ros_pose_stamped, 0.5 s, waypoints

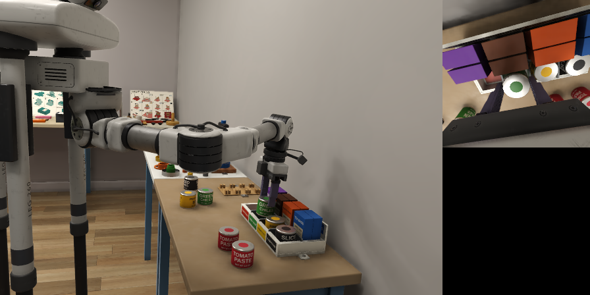R 725 104 92, -7 -2 -100, 32 -95 0, 53. Base. Camera 621 -958 452, -4 98 -20, 100 6 6
pose: {position: {x: 0.7247, y: 0.1035, z: 0.0923}, orientation: {x: 0.986, y: 0.163, z: -0.038, w: 0.005}}
gripper: {position: 0.0530}
base: {forward: 0.0000, left: 0.0000, turn_left: 0.000}

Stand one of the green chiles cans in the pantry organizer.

pose: {position: {x: 0.7252, y: 0.1038, z: 0.0695}, orientation: {x: 0.986, y: 0.164, z: -0.012, w: -0.001}}
gripper: {position: 0.0492}
base: {forward: -0.0001, left: 0.0001, turn_left: 0.000}
